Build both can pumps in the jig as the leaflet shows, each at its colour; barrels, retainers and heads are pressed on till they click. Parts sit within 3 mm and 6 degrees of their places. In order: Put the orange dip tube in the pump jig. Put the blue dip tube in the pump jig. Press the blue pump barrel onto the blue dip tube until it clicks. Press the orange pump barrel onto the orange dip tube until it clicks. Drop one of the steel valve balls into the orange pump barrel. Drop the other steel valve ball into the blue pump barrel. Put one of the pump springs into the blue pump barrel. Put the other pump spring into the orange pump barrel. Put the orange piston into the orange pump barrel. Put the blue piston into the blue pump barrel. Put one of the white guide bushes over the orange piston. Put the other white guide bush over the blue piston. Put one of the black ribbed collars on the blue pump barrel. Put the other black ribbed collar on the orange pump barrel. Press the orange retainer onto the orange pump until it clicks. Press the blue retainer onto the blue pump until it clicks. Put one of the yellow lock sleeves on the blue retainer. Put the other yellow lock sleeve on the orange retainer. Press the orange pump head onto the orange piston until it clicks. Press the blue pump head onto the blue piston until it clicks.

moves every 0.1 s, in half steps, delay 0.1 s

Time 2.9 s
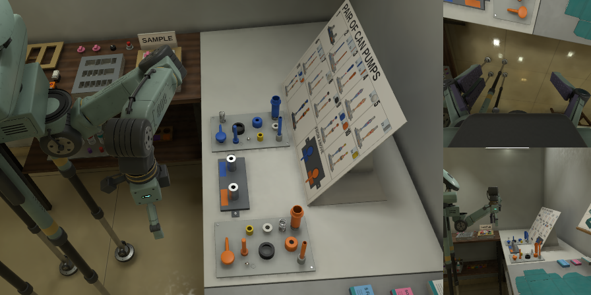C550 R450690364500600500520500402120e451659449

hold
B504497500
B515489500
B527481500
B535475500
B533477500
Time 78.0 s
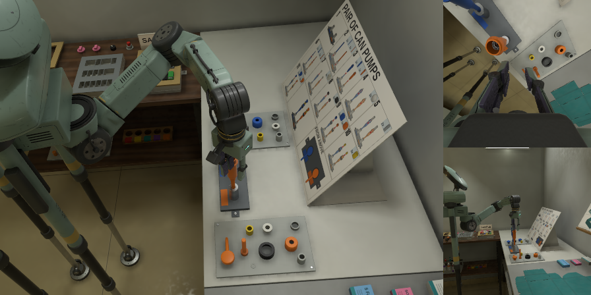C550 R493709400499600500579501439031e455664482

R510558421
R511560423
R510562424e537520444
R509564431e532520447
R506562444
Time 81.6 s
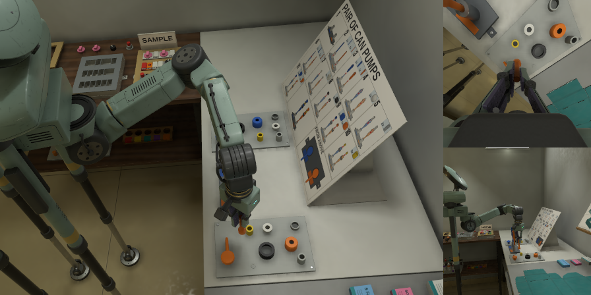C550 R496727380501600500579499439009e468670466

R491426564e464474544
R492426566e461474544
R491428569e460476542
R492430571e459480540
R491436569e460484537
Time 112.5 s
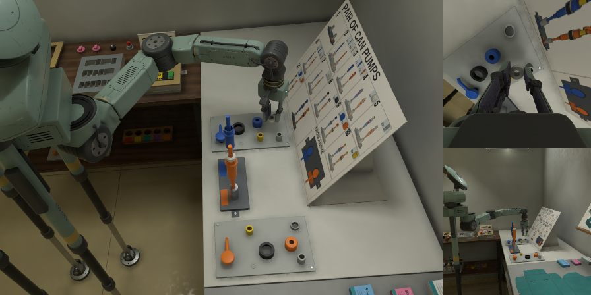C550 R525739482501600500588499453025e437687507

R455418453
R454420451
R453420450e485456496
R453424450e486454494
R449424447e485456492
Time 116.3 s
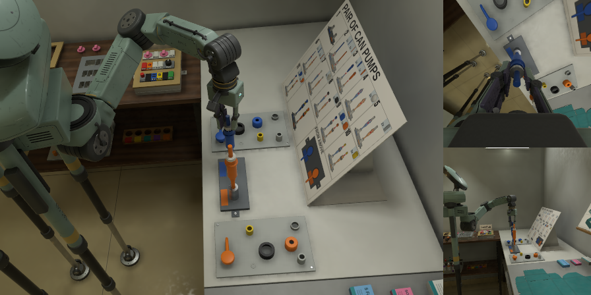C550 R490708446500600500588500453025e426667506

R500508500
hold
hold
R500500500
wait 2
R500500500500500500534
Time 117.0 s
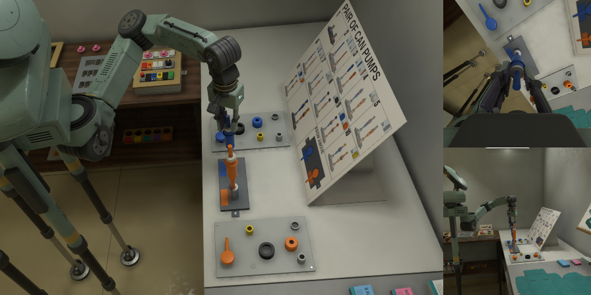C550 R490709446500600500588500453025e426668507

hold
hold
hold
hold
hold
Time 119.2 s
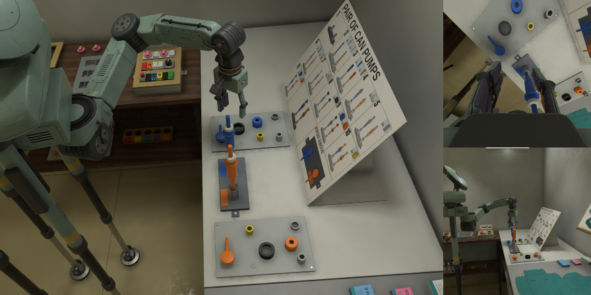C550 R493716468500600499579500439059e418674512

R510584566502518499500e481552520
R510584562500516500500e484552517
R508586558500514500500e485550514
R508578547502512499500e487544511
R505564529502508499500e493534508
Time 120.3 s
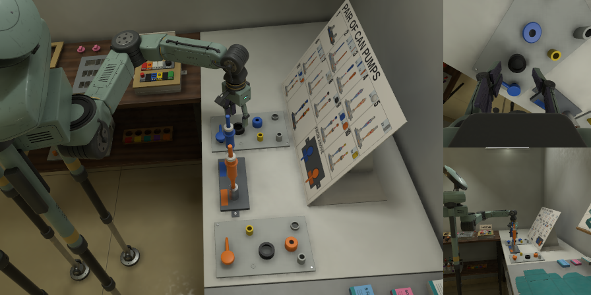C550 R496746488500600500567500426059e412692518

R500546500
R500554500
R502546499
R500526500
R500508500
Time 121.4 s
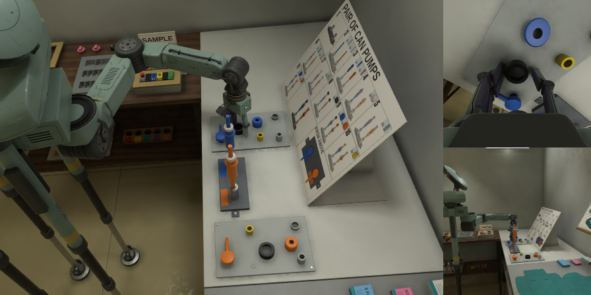C550 R497758488500600500567500426051e412698519

hold
hold
hold
hold
R500486500500500500504e500486500
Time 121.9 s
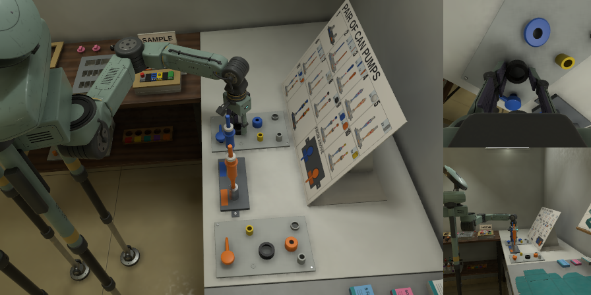C550 R497758488500600500567500426043e412698519

R499464498e497472499
R499438494
R497416486
R498404477
R495402467e511448490
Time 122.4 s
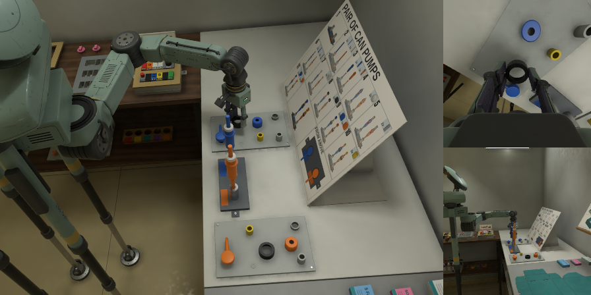C550 R496742486500600500567500426043e412689517

R493402459e512444488
R492404453e514444484
R492406446e518448482
R492408442e521448479
R491412440e522450476
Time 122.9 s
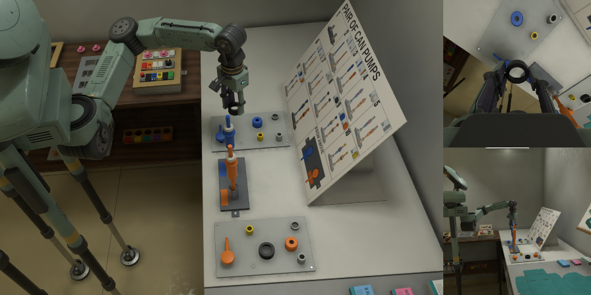C550 R494716473500600500567500426043e417674513

R490414438e523448473
R489416432e523446469
R489422432
R491436436
R492454444
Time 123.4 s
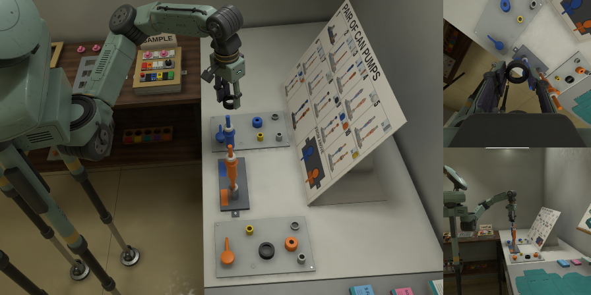C550 R492695457500600500567500426043e421662506

R494480456
R495508467
R496532478
R497548490e498516510
R499556498e495520513
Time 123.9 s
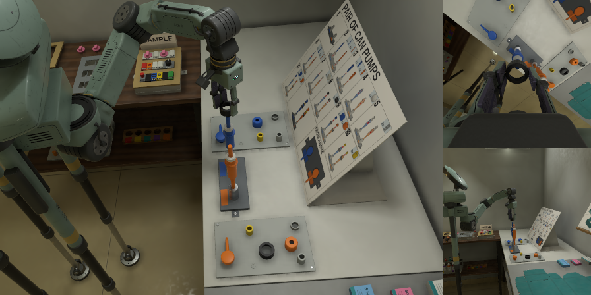C550 R490693445500600500567500426043e426660503

R500558500e498524514
R500556500e500524513
R501550502e499522512
R500536500
R500516500
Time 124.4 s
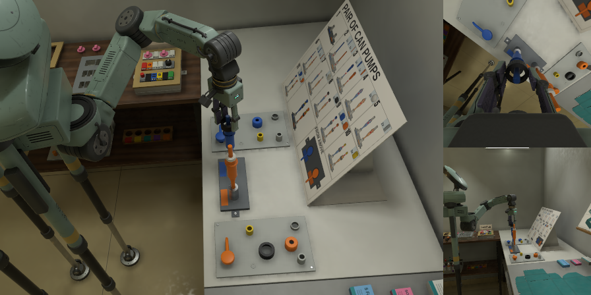C550 R490707445500600500567500426043e425665506

hold
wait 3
R499502503
R499506503
R500508500
R502510499
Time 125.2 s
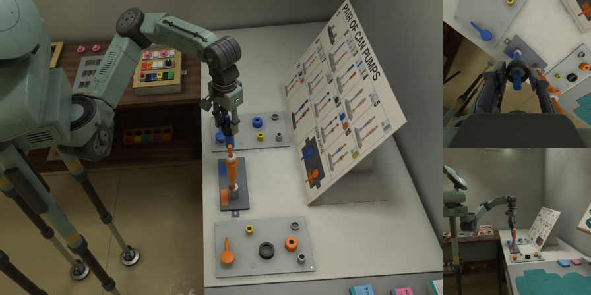C550 R490710446500600500567500426043e425666507

R500510500
R500510500
R500510500
R500510500
R500510500
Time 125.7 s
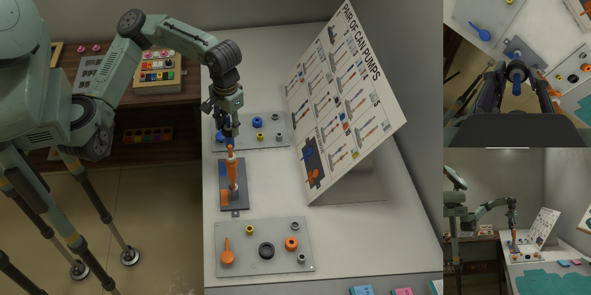C550 R490712446500600500567500426043e426668507

R500510500
R500510500
R500510500
R500510500
R500508500
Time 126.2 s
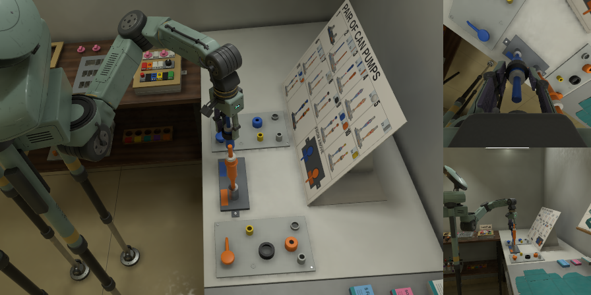C550 R490715446500600500567500426043e426669508

hold
hold
R500500500500500500517
hold
hold
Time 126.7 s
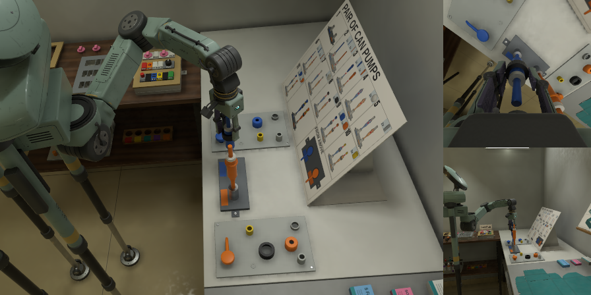C550 R490716446500600500567500426043e426669508

hold
hold
hold
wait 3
R500484500
R500460500
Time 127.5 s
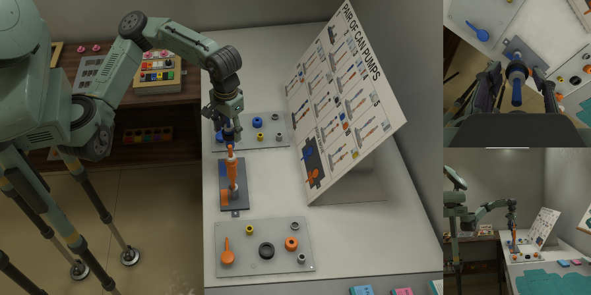C550 R490716446500600500567500426060e426669508

R500434500e496466487
R500412500e496456482
R499410498e499458480
R500426496e504466480
R505444487
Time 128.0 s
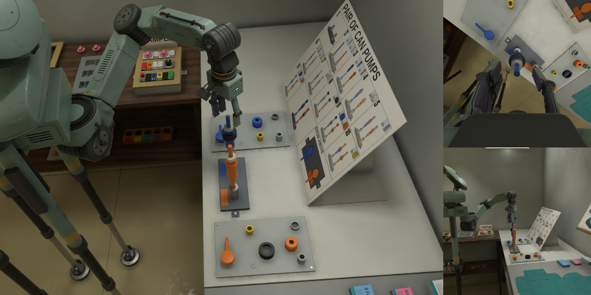C550 R490698446500600500567500426060e425661504

R509458473500498500500
R513472458
R517486447500498500500
R521498434500496500500e558506467
R524508421500496500500e566510461
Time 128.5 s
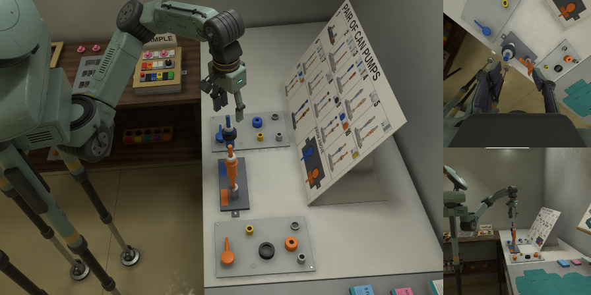C550 R492687437500600500568500427060e431655497

R526520412500496500500
R528526406500494500500e568512447
R529530405499494498500e573524444
R529538405499496498500
R528542408499496498500
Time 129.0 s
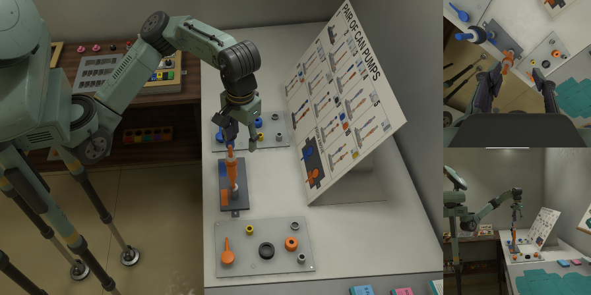C550 R501693410500600500572500431060e454659480

R524544413499494498500
R523546420499494498500
R523550429499496498500e534512448
R520554432497496499500e532516451
R517556440498496501500e529520459
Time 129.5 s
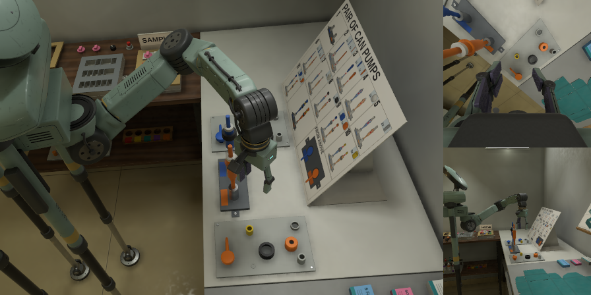C550 R507705390500600501575500434060e463662467

R516560450500496500500
R514564455499496498500
R513568463499496498500
R511570468
R507574474499498498500e515530486
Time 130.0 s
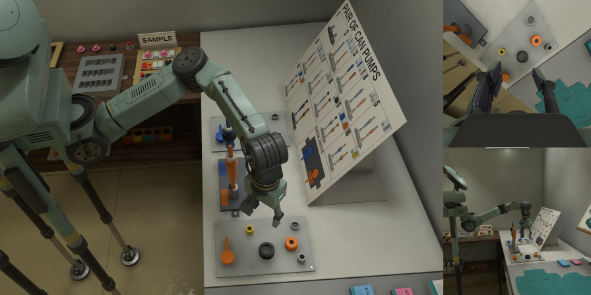C550 R511724375499600501578501437060e472671455

R505576482499496498500e512528492
R504572489e511530495
R502562495e509528500
R501538497
R499516498
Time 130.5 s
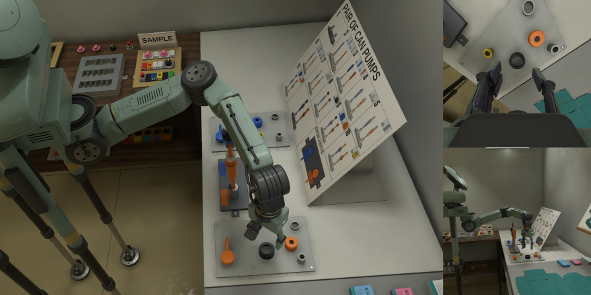C550 R513742372500600500579500438060e475678453

hold
hold
R501498502500498500500
Re495480498
R500500500e489454492
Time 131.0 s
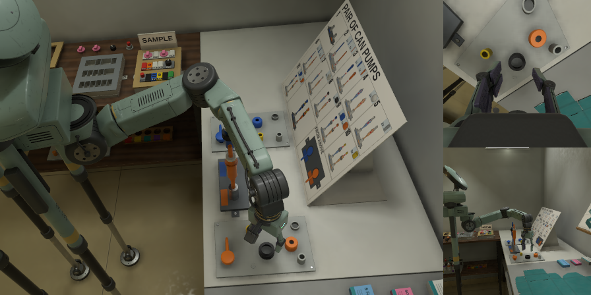C550 R513743371500600500579500439060e474677453

Re484440486
Re480438483
Re479438479
Re477440476
Re478446473
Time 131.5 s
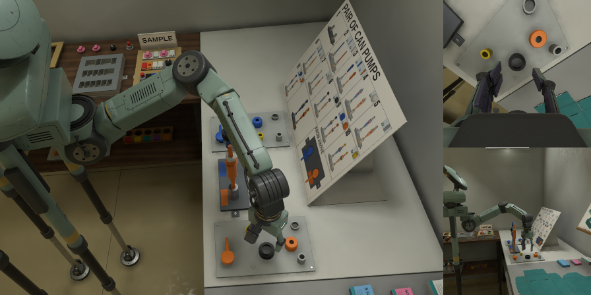C550 R512743371500600500579500439060e470664449

hold
Re495488494
hold
hold
hold
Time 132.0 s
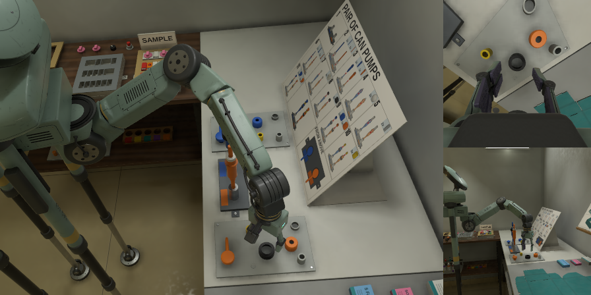C550 R513743371500600500579500439060e467656445

R500516500e510518506
R500534500e520540513
R500550500e524556517
R500556500e527566518
R500546500e521560516
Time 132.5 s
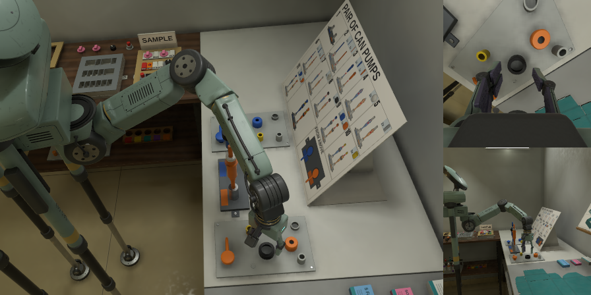C550 R512751371500600500579500439060e472667449

R500534500
R500518500
hold
hold
R500500500500500500476
hold
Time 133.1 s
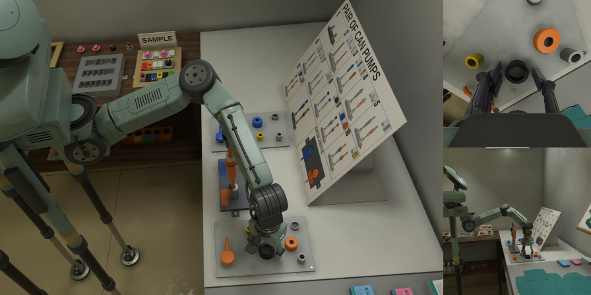C550 R513757371500600500579500439060e474672449

hold
hold
hold
hold
hold
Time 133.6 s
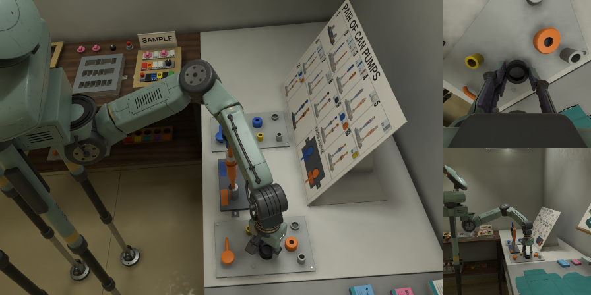C550 R513758371500600500579500439043e474672449

hold
R500496500500500500504
R499476503e499502512
R497454508e498508523
R492432520e493508537
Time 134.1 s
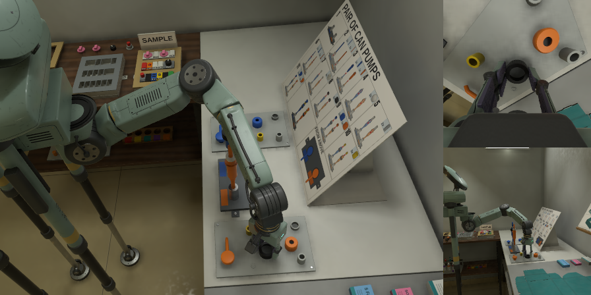C550 R512755371500600500579500439043e474672450

R485416529e485494543
R482408540e483490546
R478406546e479488548
R477412549e481496547
R476412552
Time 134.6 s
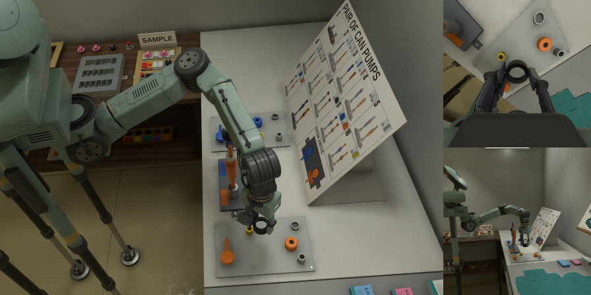C550 R508730382501600500579499439043e468671465

R475412554
R475412554
R474414555
R473414558
R472414561e455464535
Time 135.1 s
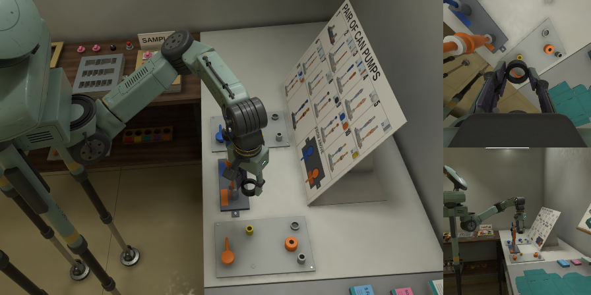C550 R501706397501600500579499439043e458663476

R472420561e456466533
R473430558e458474532
R475446554e464482531
R479468548
R483490537
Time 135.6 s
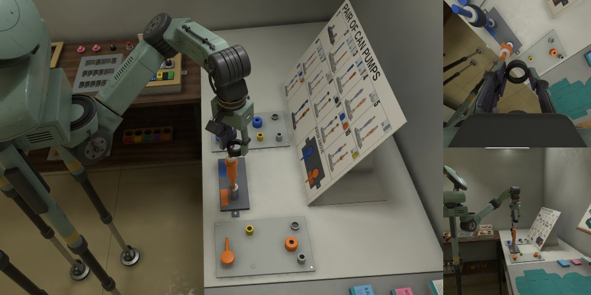C550 R494688411501600500579499439043e449658484

R488514526
R493534517
R496548511
R498556505
R500558500
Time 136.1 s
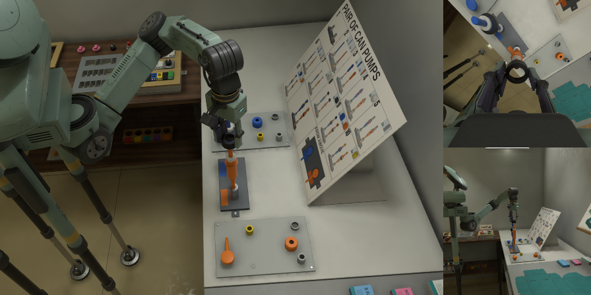C550 R491693418500600500579500439043e446661490

R499554498e501520511
R500552500e499518512
R500544500e501518511
R500524500
hold
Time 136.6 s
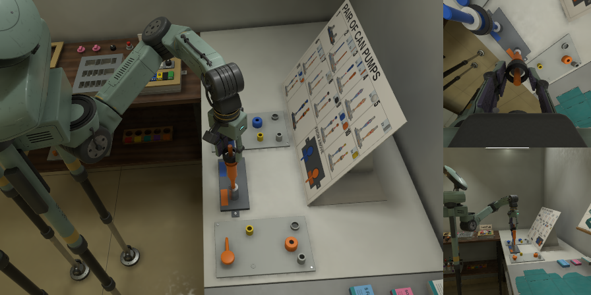C550 R491709418500600500579500439043e446668494

R500500500
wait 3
R500502500
R500506500
R500510500
R500510500
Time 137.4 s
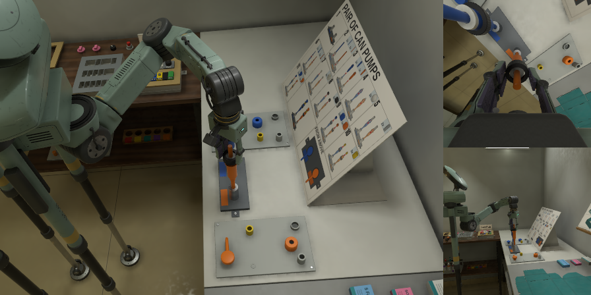C550 R491709418500600500579500439043e446668494

R500508500
R500508500
R500510500
R500510500
R500510500
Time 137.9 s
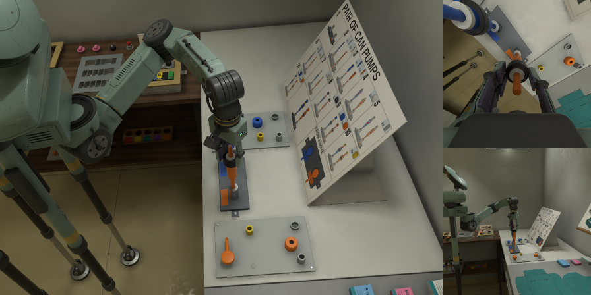C550 R491712418500600500579500439043e446670494

R500510500
R500510500
R500510500
R500512500
R500508500
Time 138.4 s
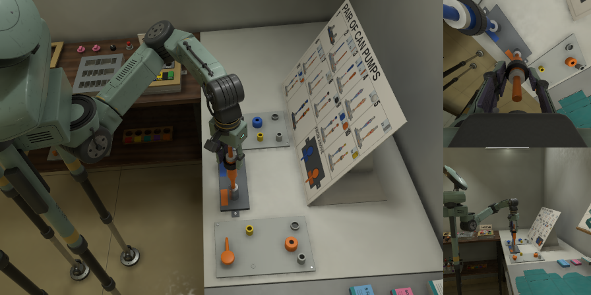C550 R491715418500600500579500439043e447671495

hold
R500500500
hold
R500500500500500500512
hold
hold
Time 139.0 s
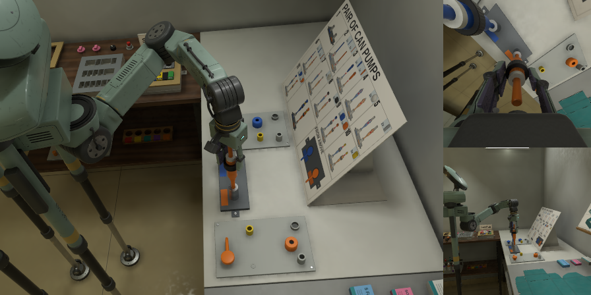C550 R491716418500600500579500439049e447672495

hold
hold
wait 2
R500484500
R500460500
R500432500e494466487
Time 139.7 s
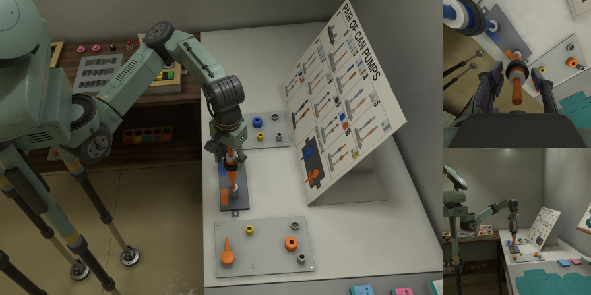C550 R491713418500600500579500439055e446670494

R500410500e492456484
R501408497e497456479
R505426496e500464478
R512450488500498500500
R519470480500496500500
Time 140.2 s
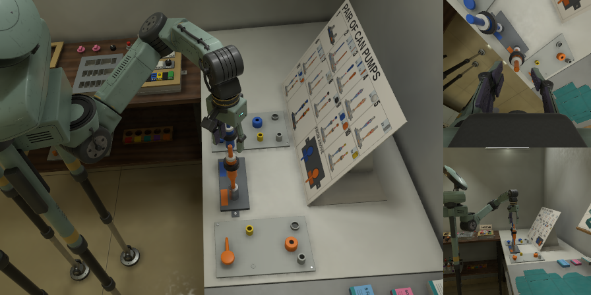C550 R491694418500600500579500439055e445661490

R529496468500496500500
R539518456500494500500
R548538448500492500500
R554554442500490500500
R557568439500490500500
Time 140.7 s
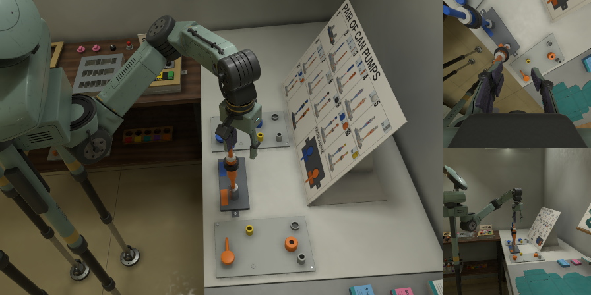C550 R500694408500600500582500443055e453659480

R555572440499488498500e544522449
R555576440499488498500e542524448
R553576441499488498500
R555580440499488498500
R552580443499490498500
